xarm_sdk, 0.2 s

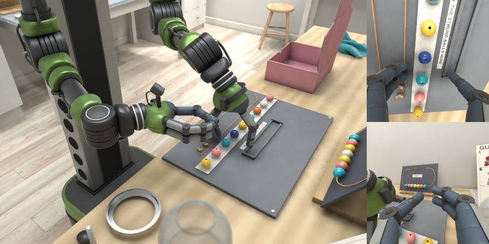R 559 -168 141, 94 34 0, 34 -94 0, 14, tips 0 -16 146, 12 15 147, -12 15 147. L 559 -47 28, 14 0 -99, 99 5 14, 79, tips 0 49 146, 12 -47 147, -12 -47 147. Base. Camera 824 -615 523, -49 65 -59, 80 60 0
right.set_servo_cartesian([558.9, -167.9, 140.8, -179.7, -89.8, 19.8])
right.set_gripper_position(94)
right.move_thumb(0.0, -16.1, 145.6)
right.move_index(11.5, 14.9, 146.5)
right.move_middle(-11.5, 14.9, 146.5)
left.set_servo_cartesian([558.7, -46.9, 27.8, 172.0, 0.4, 92.6])
left.set_gripper_position(534)
left.move_thumb(0.0, 48.9, 145.8)
left.move_index(11.5, -47.4, 146.8)
left.move_middle(-11.5, -47.4, 146.8)
base.move(0.0, 0.0, 0.0)

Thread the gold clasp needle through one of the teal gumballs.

right.set_servo_cartesian([558.9, -167.8, 140.6, -180.3, -89.8, 20.4])
right.set_gripper_position(97)
right.move_thumb(0.0, -15.9, 145.9)
right.move_index(11.5, 14.5, 146.5)
right.move_middle(-11.5, 14.5, 146.5)
left.set_servo_cartesian([558.8, -48.1, 24.0, 172.0, 0.3, 92.6])
left.set_gripper_position(538)
left.move_thumb(0.0, 49.2, 145.8)
left.move_index(11.5, -47.7, 146.8)
left.move_middle(-11.5, -47.7, 146.8)
base.move(0.0, -0.1, 0.0)
